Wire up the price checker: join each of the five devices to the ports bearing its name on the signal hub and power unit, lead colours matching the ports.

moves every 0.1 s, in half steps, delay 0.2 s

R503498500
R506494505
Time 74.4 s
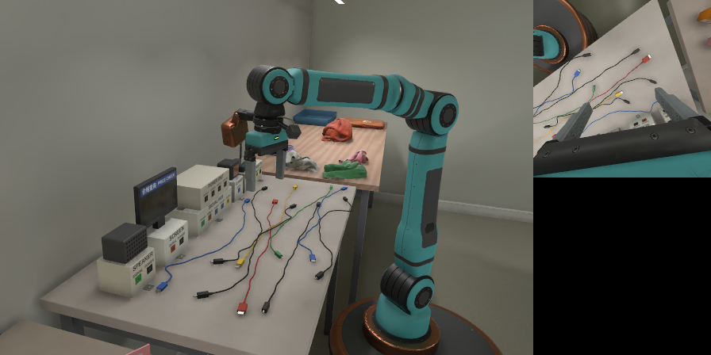C518 R502578482500600500442500418110

R514488512498498501500
R528476529495496503500
R542462546495492506500
R554450565493490507500
R563442571491488508500
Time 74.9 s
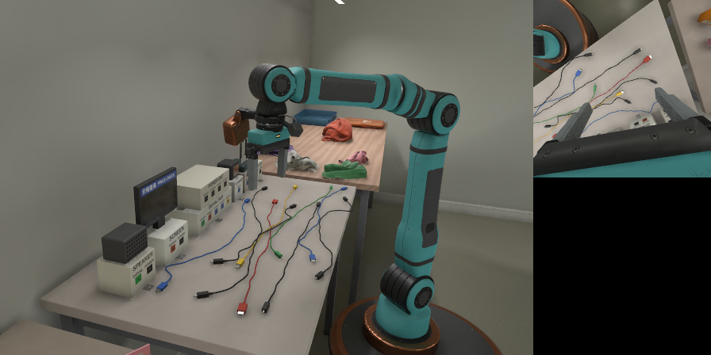C518 R504577484500600499443499418110

R566440576490488507500
R568438578490488506500
R569438580490488506500
R569436580491488508500
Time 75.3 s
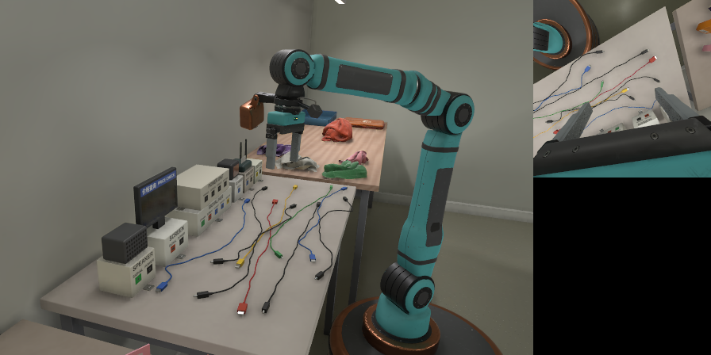C518 R514567496496600493449492414110

R568438579489488509500
R568438577490488507500
R568440578489488505500
R569438578489488505500
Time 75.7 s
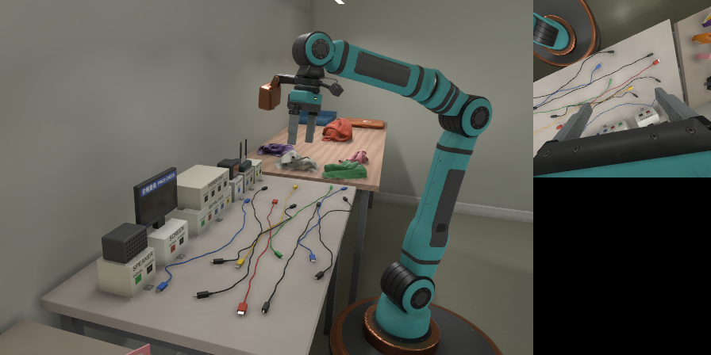C518 R525557510492599486456484412110

R569438578490488507500
R568438577490486507500
R565440575490488506500
R562446570491488504500
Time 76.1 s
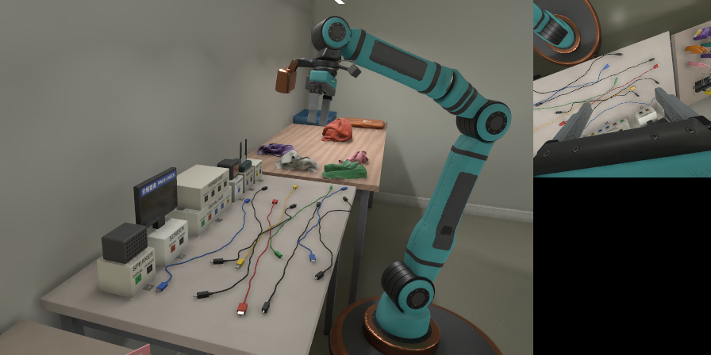C518 R537546524490597478463476410110

R554452561492490503500
R544460548494492502500
R533470536496494501500
R522480524498496501500
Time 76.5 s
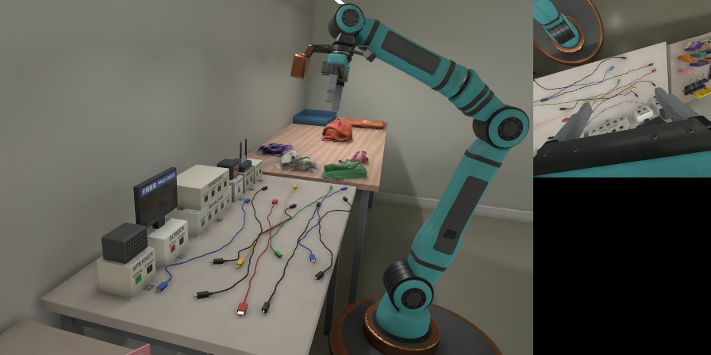C518 R548536537488595471471469409110

R512488513498498501500
hold
R502498501
hold
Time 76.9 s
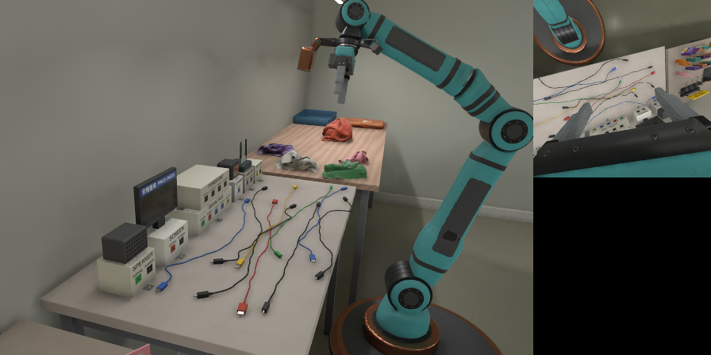C518 R552532542488594469474466409110

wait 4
R501498498
hold
hold
R502498499
hold
hold
E502503
E511521
E527551
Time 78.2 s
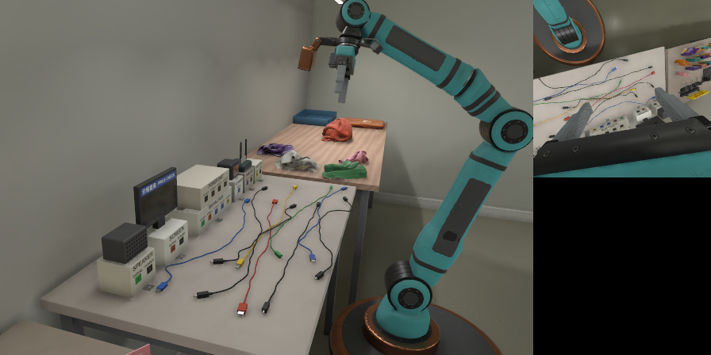C518 R553532542488594468474466409110

E544584
E556607
E559613
E552600
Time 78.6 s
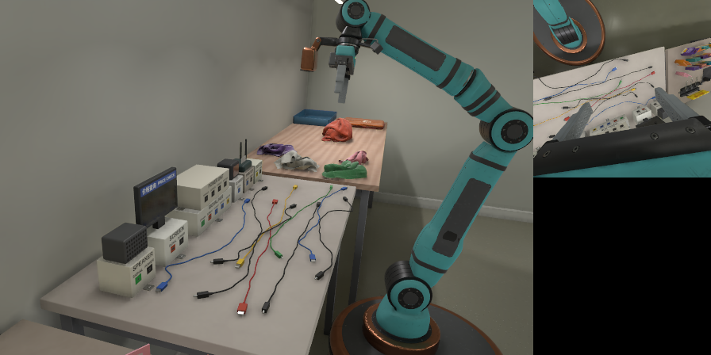C518 R553532542488594468474466409110

E536569
hold
hold
hold
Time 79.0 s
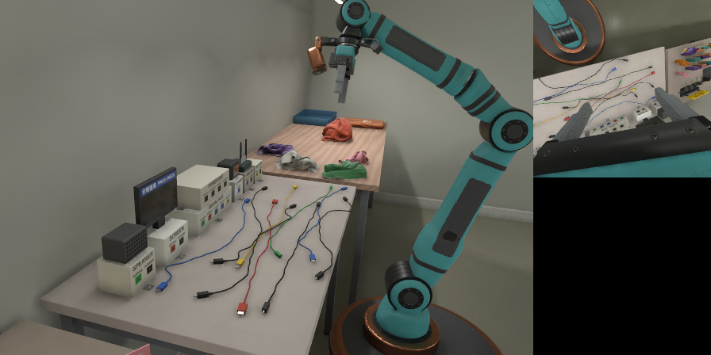C518 R553532542488594468474466409110

hold
hold
hold
R496506509502504501460
R490518522503508503460
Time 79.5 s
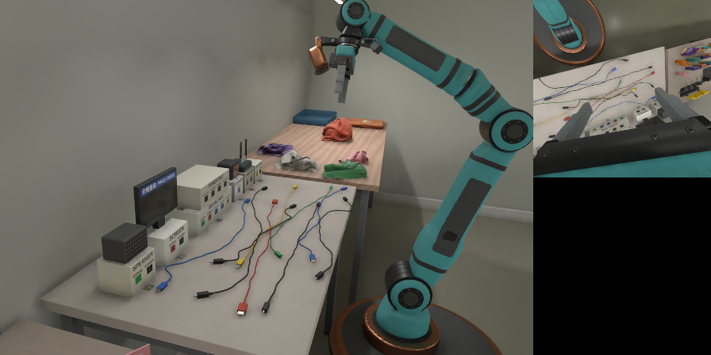C518 R553532542488594468474466409110

R480538545506516507460
R470554566509524510460
R462570584514532512468
R458578594517538513500
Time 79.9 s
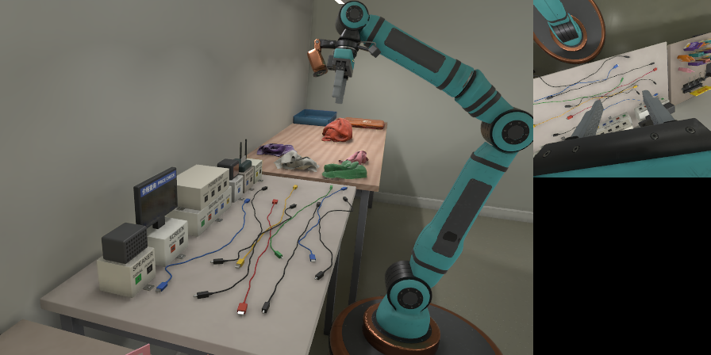C518 R551535546485594471471467410060

R454582599519540514500
R455584601519540513500
R453584603520540512500
R455584603521540511500
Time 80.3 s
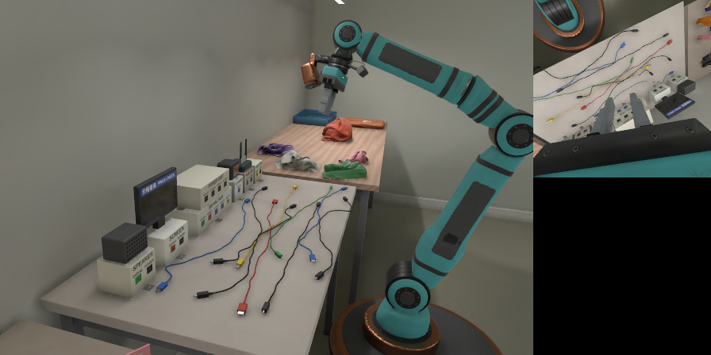C518 R544548562474595483454472416028

R454584602521540510500
R454584601522542509500
R452584601522542507500
R453584601523542506500
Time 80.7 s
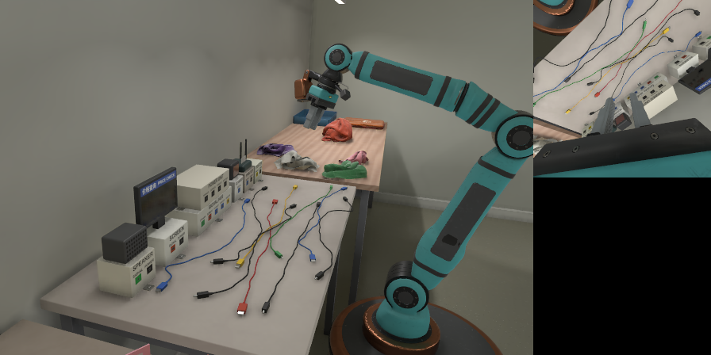C518 R535563580466594501437478426028

R456584601523542505500
R454584600523542503500
R455584599523542502500
R455582597522542502500
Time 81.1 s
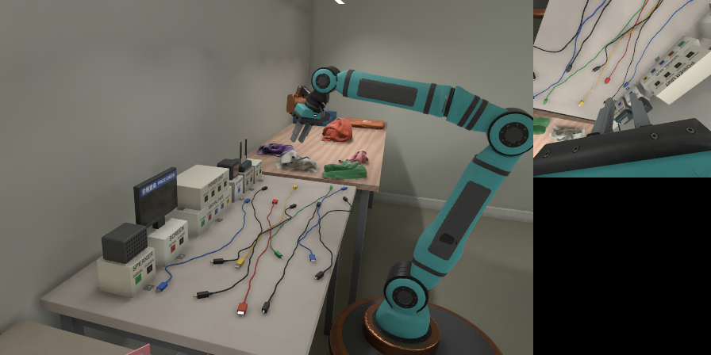C518 R527578598465591521420483442028

R455582596522542501500
R456582596522542500500
R454582596522542498500
R455580595522542497500
